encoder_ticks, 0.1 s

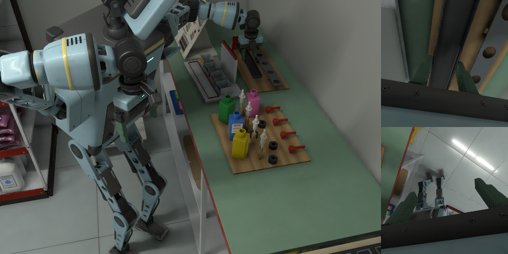R joints 1 137 46 113 -42 88 -131, 356 -244 430, 0 0 -100, 0 -100 0, 110. L joints 128 111 -116 81 85 -81 106, 211 743 85, 0 0 -100, 72 69 0, 44. Torso joints 468. Base. Camera 888 -787 1091, -42 62 -67, 83 56 0
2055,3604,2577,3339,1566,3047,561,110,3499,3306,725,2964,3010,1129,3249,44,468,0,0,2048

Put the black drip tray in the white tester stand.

2056,3604,2576,3339,1566,3047,560,110,3493,3321,840,3001,2991,1017,3259,35,468,0,0,2048
